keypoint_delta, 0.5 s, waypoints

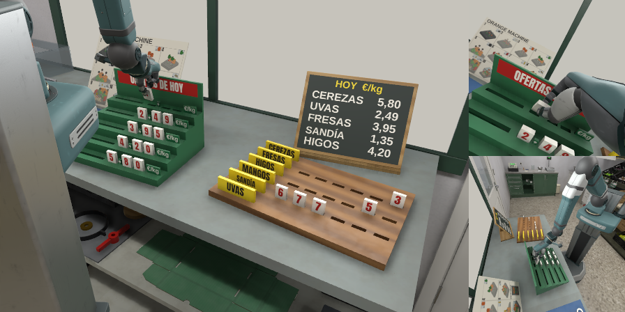R -256 379 1065, -17 91 37, 45 -26 85, 0, tips 16 36 124, 16 56 126, 7 44 66. Base. Camera 567, 1 49 87, 100 -2 0

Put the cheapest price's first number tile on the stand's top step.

R507521510494498502496499501t500505499i501494498m500500500 B500500500
